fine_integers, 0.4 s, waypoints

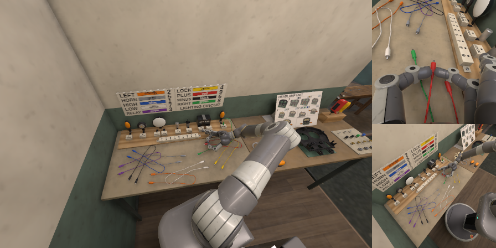R 518 -284 52, 35 80 -49, 93 -31 17, 4, tips 0 -16 159, 30 100 174, 0 10 161, -30 108 169. Base. Camera 14 123 891, 64 -29 -71, -41 -91 0
51767,-28450,5232,-18564,-14790,-12290,369,0,-1650,15950,3034,10043,17446,0,1050,16145,-3034,10829,16949,0,0,0

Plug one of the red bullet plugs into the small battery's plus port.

51885,-28488,5509,-18547,-15074,-12271,0,0,-663,15336,3034,9844,17502,0,-363,15309,-3034,9901,17518,-2,0,3
